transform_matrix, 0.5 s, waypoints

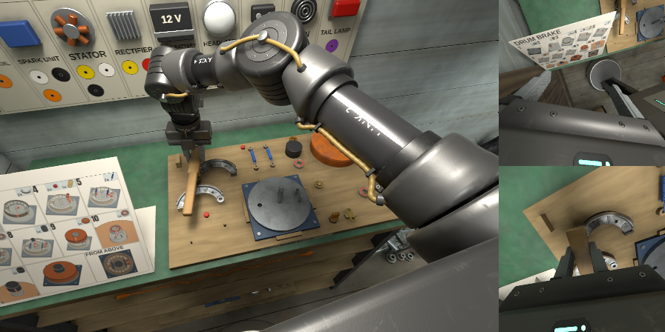R 621 -22 99, 0 0 -100, -28 -96 0, 29. L 373 342 496, 16 -15 -97, -55 -84 4, 110. Base. Head -18 50. Camera 123 -24 630, 61 -20 -77, -31 -95 0
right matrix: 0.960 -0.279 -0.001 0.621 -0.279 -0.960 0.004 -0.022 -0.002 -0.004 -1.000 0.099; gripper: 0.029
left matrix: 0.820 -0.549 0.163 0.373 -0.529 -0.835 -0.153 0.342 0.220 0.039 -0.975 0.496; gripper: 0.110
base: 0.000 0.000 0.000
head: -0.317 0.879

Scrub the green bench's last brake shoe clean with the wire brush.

right matrix: 0.960 -0.279 -0.003 0.622 -0.279 -0.960 0.004 -0.022 -0.004 -0.004 -1.000 0.086; gripper: 0.000
left matrix: 0.820 -0.549 0.163 0.372 -0.528 -0.835 -0.153 0.342 0.220 0.039 -0.975 0.496
